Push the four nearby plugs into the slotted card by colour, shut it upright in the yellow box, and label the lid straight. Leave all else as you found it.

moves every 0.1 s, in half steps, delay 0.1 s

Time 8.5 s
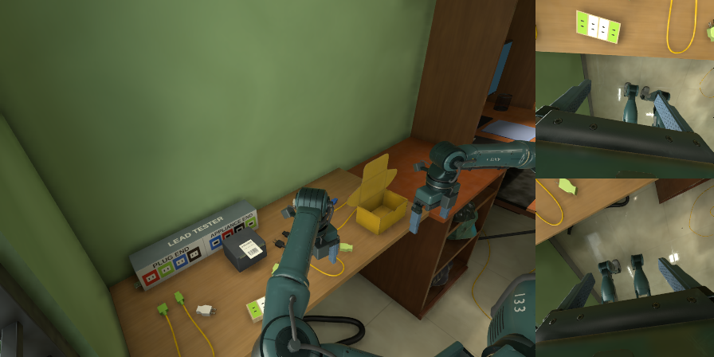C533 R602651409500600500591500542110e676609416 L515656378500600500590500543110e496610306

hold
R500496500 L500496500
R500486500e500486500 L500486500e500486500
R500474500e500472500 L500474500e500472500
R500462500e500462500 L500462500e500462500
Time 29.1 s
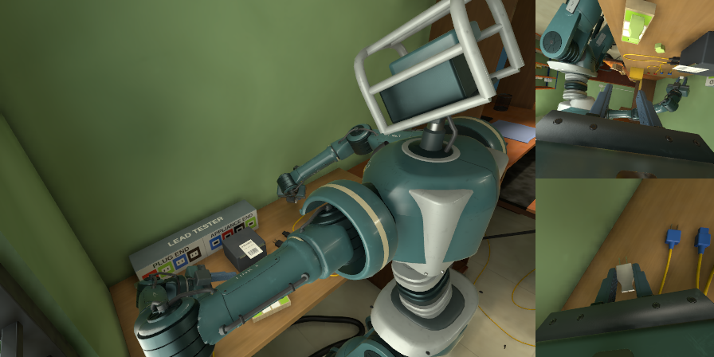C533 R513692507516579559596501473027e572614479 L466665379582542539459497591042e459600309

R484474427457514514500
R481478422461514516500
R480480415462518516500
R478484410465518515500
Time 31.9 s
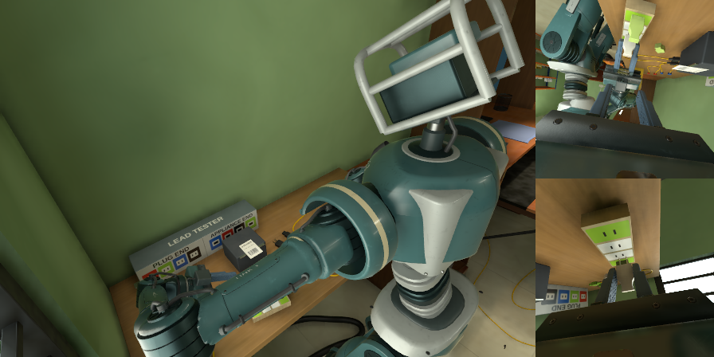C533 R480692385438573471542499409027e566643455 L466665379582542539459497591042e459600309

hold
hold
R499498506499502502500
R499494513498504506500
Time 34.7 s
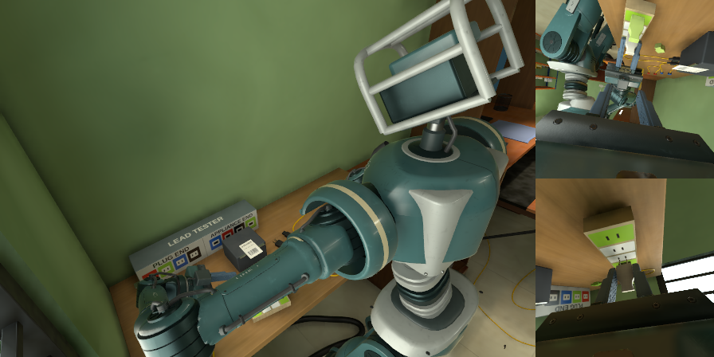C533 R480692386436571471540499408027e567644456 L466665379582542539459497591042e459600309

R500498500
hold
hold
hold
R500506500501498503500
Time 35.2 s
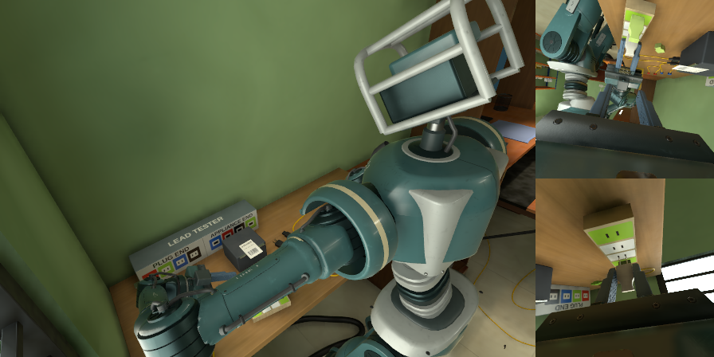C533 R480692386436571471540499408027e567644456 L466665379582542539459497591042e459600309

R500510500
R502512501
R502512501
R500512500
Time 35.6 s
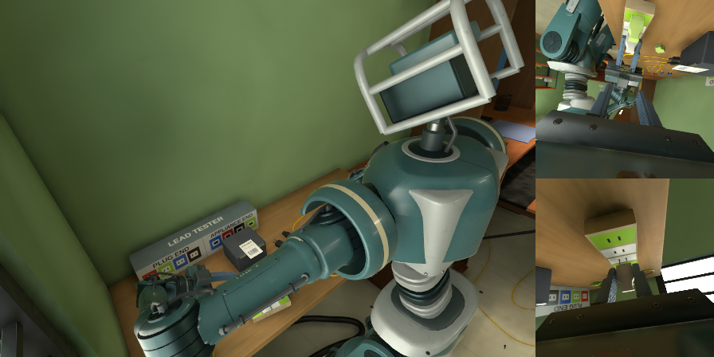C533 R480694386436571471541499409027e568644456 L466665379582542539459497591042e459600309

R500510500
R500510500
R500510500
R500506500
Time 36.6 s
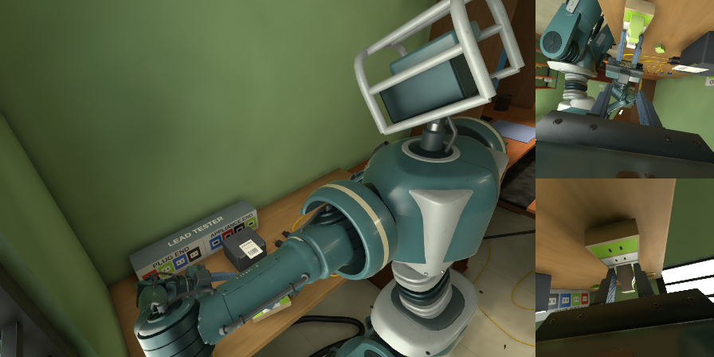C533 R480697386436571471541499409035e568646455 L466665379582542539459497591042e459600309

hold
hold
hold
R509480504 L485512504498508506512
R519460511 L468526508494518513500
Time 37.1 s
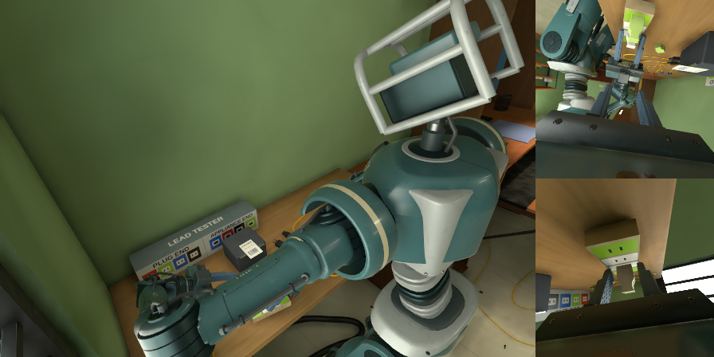C533 R480696386436571471541499409042e568646455 L466665378582542538459497591042e459600309

R523442517502500496500 L453538512492526518500
R524432521503500493512 L445546516493532521500
R521434533507502483500 L441544516494534524500
R520448544513502471500 L439540515495534526500
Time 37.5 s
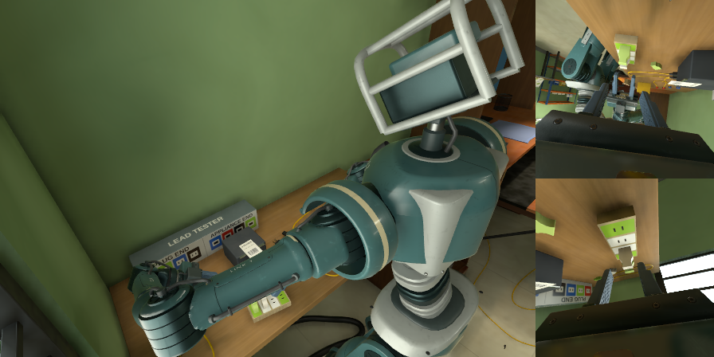C533 R486683390438574472541500409048e569641462 L455674381582555518480498598054e454606319

R520458554516500463500 L436538516495534526500
R521464562518500458500 L439542515496534524500
R523466569519500456500 L446554514499530522500
R524464571519500456500 L458564512501524518500
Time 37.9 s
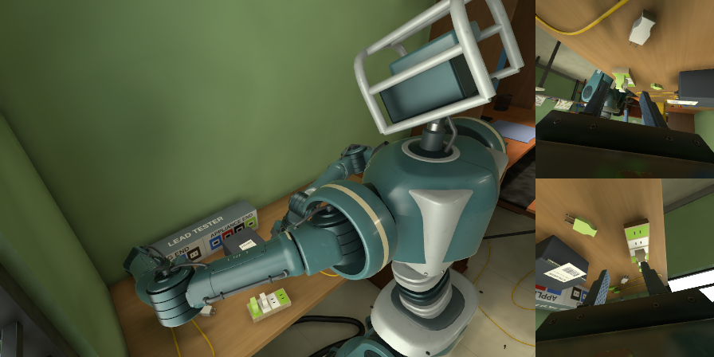C533 R490674402462591483540500408054e564627467 L442682384572569497505499600054e449612335

R524460576518500460500 L473558508499516513500
R527456579516500463500 L486544503499508508500
R526452585513500471500 L496522500
R526446592510500478500 L498506499
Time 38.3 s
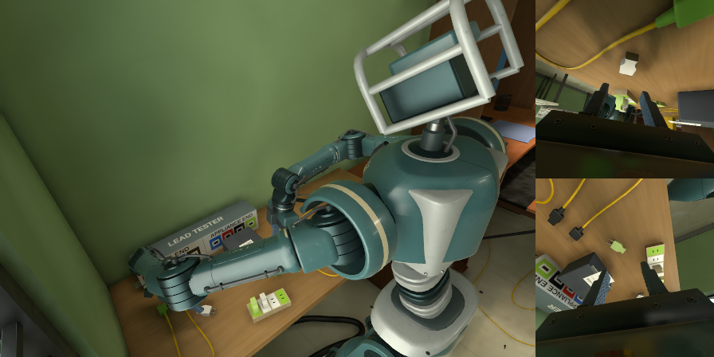C533 R496665419489599495541500409054e561614469 L437693386566574489515501599054e449618346

R522442599504500491500
R521442598498500504500
R517446590494502515500 L502500501
R514448583490500524500
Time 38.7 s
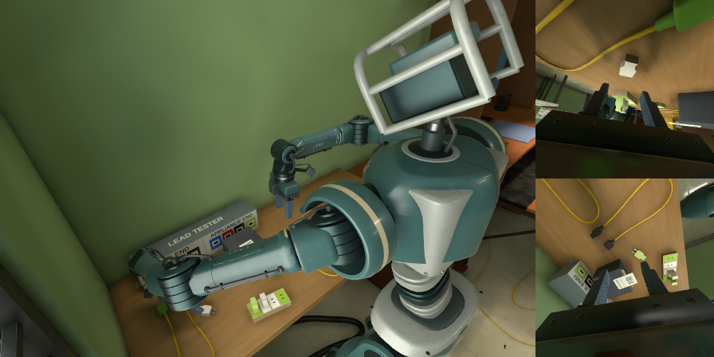C533 R501653440493600496541499409054e568606478 L437694386566574489515500599054e449618346

R509452574488500534500 L500500500
R505454568484500537500
R504456565482500540500
R502458560482500542500
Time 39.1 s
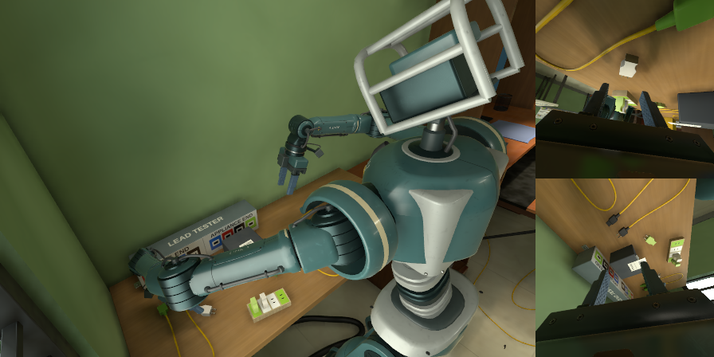C533 R503642456468594486541500409054e587607489 L437694386566574490515500599054e449618346

R504460556479500543500
R504460552480500541500
R504468541486502533500
R501478527490500522500
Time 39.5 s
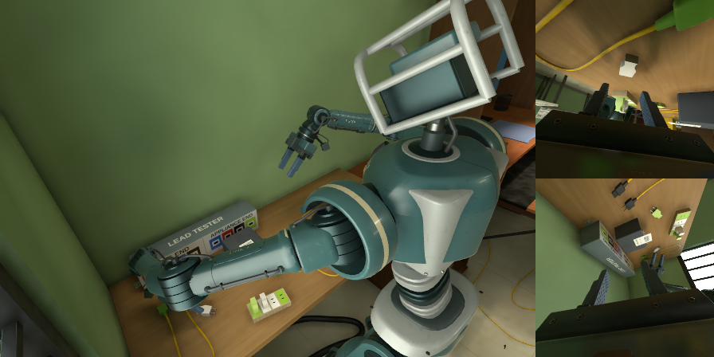C533 R504633468441576473540499409054e606614493 L437694386566574490515500599054e449618346

R499490513495500511500
hold
hold
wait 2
L500512500502502501500
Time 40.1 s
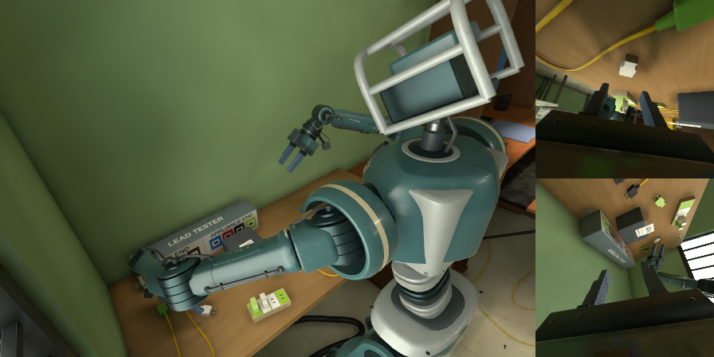C533 R504631471436571471540499409054e610616493 L437694386566574490515500599054e449618346

L498526499
L498538499500502500500
L498542499500504500500
R500500500499500502500 L499536497
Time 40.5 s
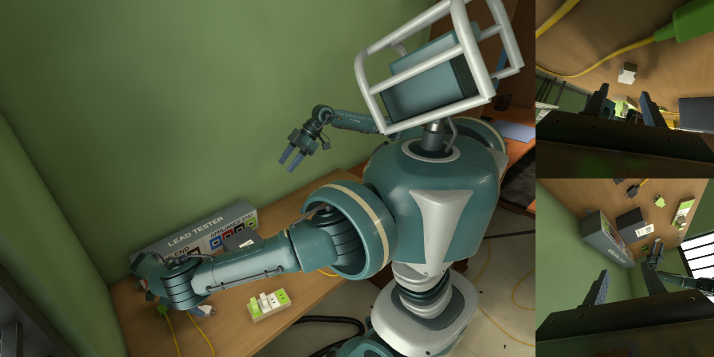C533 R504631471436571471540499409054e610616493 L437697385566575489516500599054e449620348

L497526497
hold
hold
L499500502
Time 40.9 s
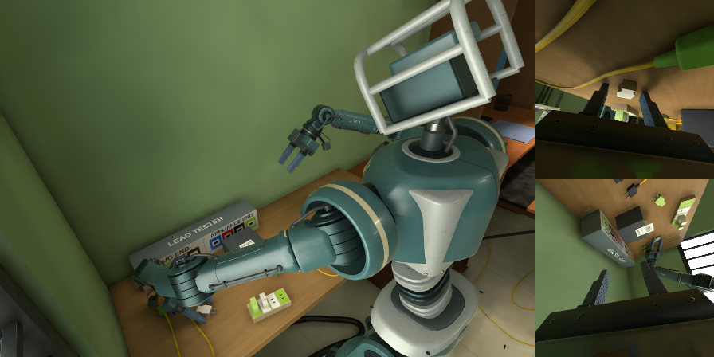C533 R504631470435570471540499409054e611617493 L436704385566574488518500598054e450624352

L499500502500500500460
L502500501500500500460
L500500500500500500460
L500500500500500500460
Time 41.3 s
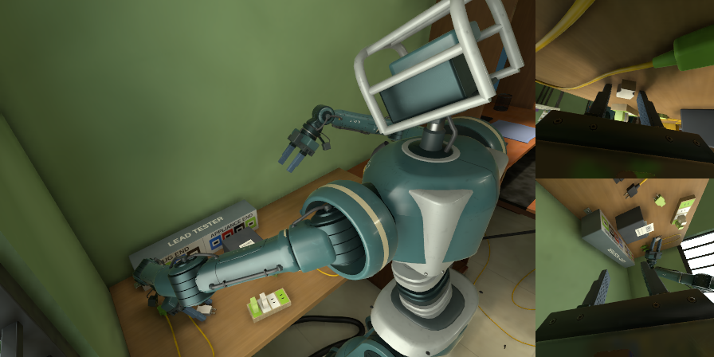C533 R504631471435570471540499409054e611617493 L436704385566575488518500598044e450624352

hold
L500500500
hold
hold
hold
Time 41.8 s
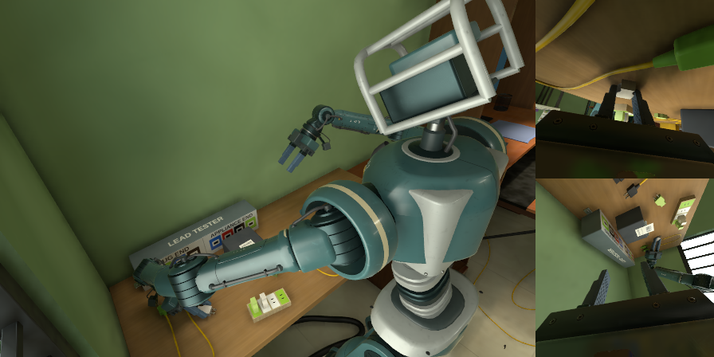C533 R504631471435570471540499409054e611617493 L436704385566575488518500598027e450624352

L504474500501500503500
L510446502500498509500e489450445
L519432502503494519500e488434423
L531432505503490523500
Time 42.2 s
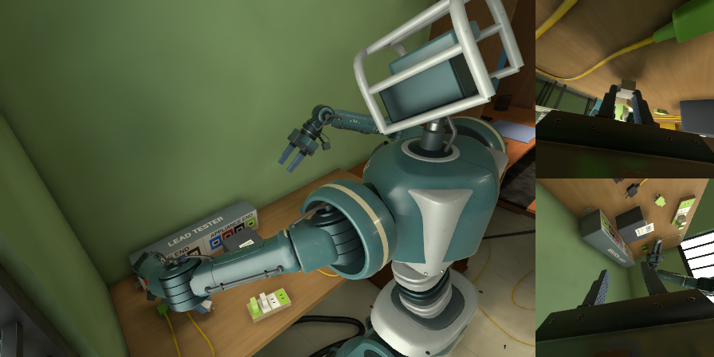C533 R503631471435570471540499409054e611616493 L438697385562578489517500599027e449619346

L540440504504486530500
L545452506504486537500
L553464508503484543500
L555474509502484545500
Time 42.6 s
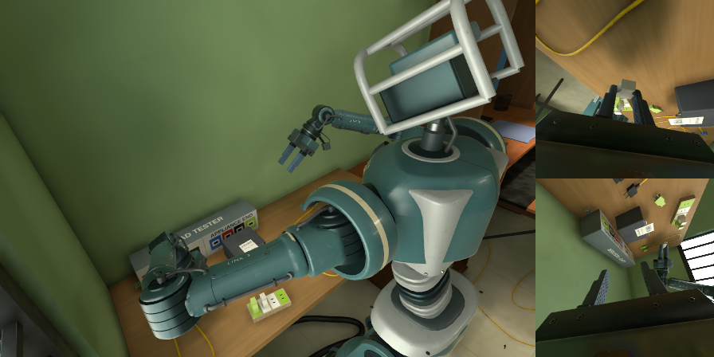C533 R504631470435570471540499409054e611617493 L446685387540591497507501600027e451607327

L555482509501484544500
L553488508499482543500
L554494506498482545500
L555498504496482544500
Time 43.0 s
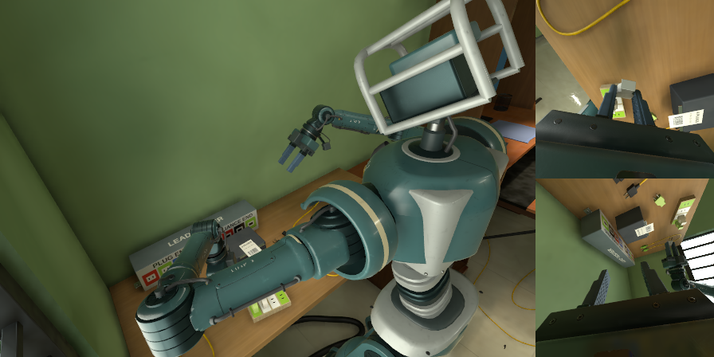C533 R504631471435570471540499409054e611617493 L458681388507600500494501600027e454603318

L554500506494482545500
L552502505493482547500
L553502503493482547500
L553500503491482546500
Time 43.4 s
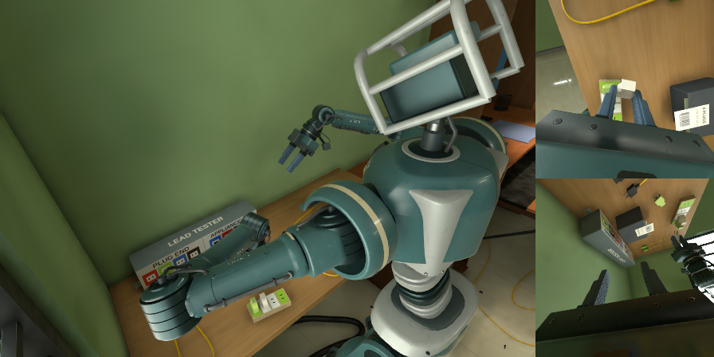C533 R504631470435570471540499409054e611617493 L470681390473596494481501598027e451607327

L553500503489482545500e494564645
L557500503488482543500e507540675
L556502502486482542500e523498704
L544504499487484540500e545468703
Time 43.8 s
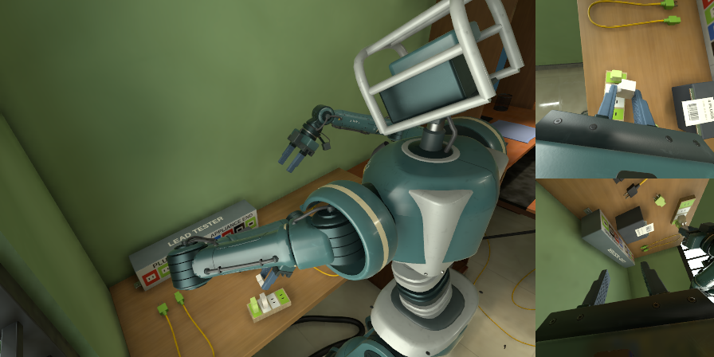C533 R503631470435571471540499409054e611617493 L482682390445582481469501595027e449619358

L525520498489488530500e548480641
L511538496492490518500e539502580
L501544494496494509500e527506544
L497534497e514504519
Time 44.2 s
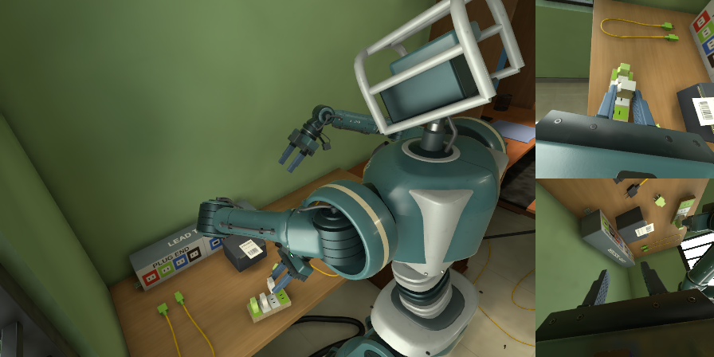C533 R504631470435570471540499409054e611617493 L487687389432567471461501592027e458616390

L498520499e501502503
L499508497e501504498
Le498498499
L500500500
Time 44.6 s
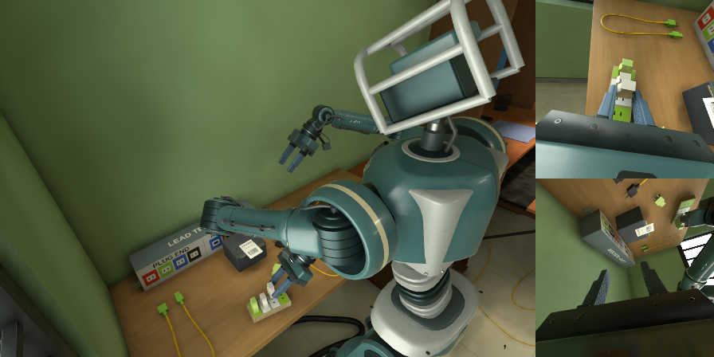C533 R504631470435570471540499409054e611617493 L486691389431567471461500592027e460617392

hold
L503506499500498500500
L508514497500496500500
L508512497
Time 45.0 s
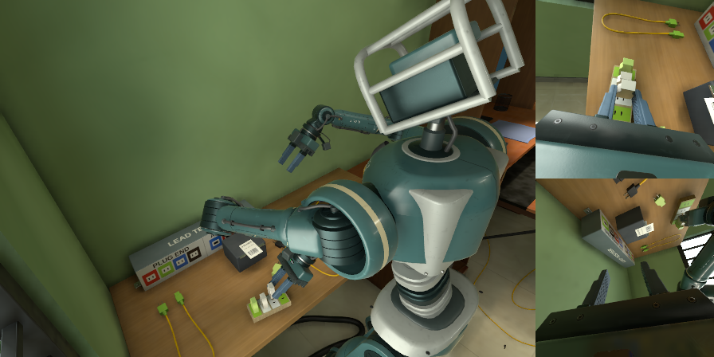C533 R504631471435570471540499409054e611617493 L487692389432567470460500592027e460617392

hold
hold
L497500501501500503500
hold
hold
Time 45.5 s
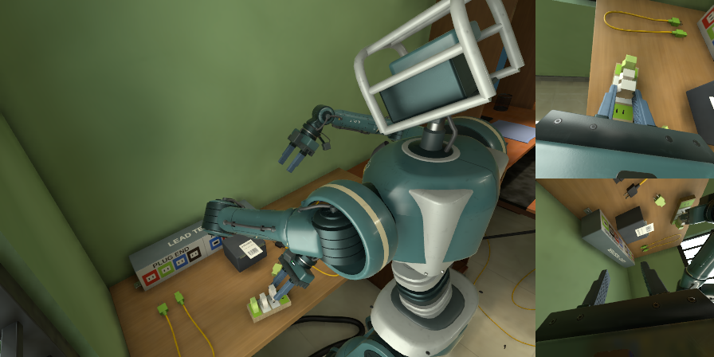C533 R504631471435570471540499409054e611617493 L487693389432566470459500591027e461619393

hold
L500502500502502501500
hold
L500506500
L500508500501500498500
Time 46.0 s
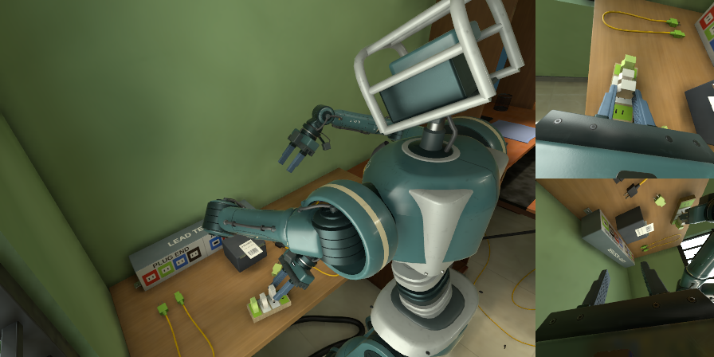C533 R504631471435570471540499409054e611617493 L487693389431566471460499592027e461619393

L500510500
L500512500
L500500500
hold
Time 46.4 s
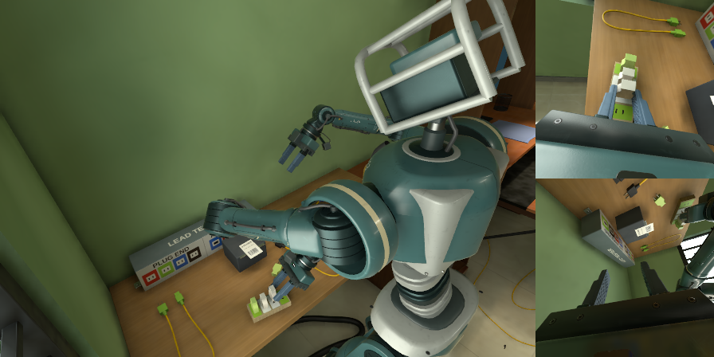C533 R504631470435570471540499409054e611616493 L487694389430566471460499592027e462620393

hold
hold
hold
hold
L498496499
